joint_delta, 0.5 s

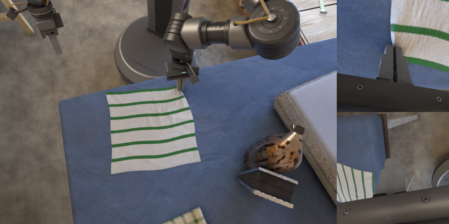R joints 110 16 -126 113 -41 -14 -142, 535 -73 122, 33 26 -91, -52 -75 -40, 0. L joints 92 45 -123 130 -71 -30 34, 395 334 15, 17 13 -98, 65 -76 1, 2. Torso joints 591. Camera 772 463 803, -32 -14 -94, -49 87 4

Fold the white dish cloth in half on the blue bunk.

R503501501500499504500501 L605420515522478614594498 T497
